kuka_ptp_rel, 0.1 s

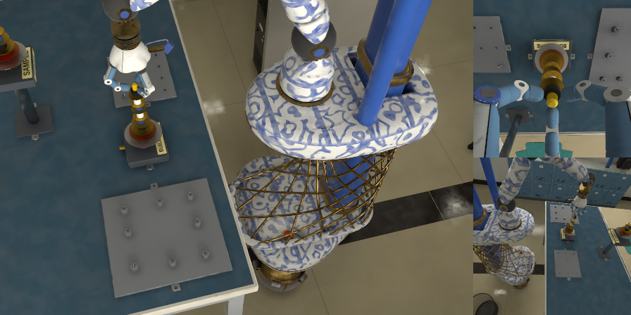R joints 4 19 7 96 -2 64 -56, 514 18 1037, 0 1 -100, 49 87 1, 25, tips 0 -21 132, 18 11 132, -18 10 133. Torso joints 530. Base. Camera 531 942 2028, -17 -55 -82, -97 25 3

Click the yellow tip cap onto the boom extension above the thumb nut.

PTP_REL {A1 0.06, A2 -0.62, A3 0.04, A4 -0.89, A5 0.10, A6 1.51, A7 -0.08}
